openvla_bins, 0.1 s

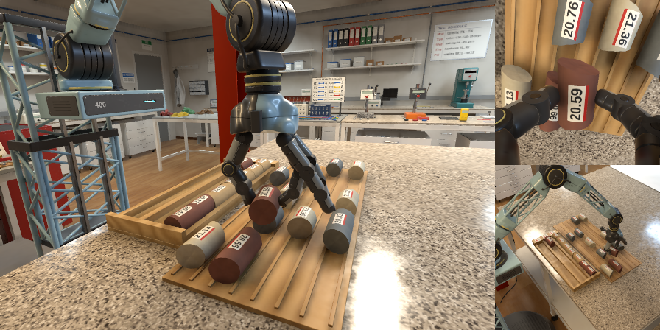R 34 53 490, 5 97 25, 97 2 -26, 38, tips 0 -32 175, 30 99 174, 0 29 177, -30 105 172. Base. Camera 301, -3 -96 -27

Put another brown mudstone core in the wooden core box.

124 125 144 128 101 120 40 128 128 128 128 128 128 128 128 128 128 130 127 128 128 128
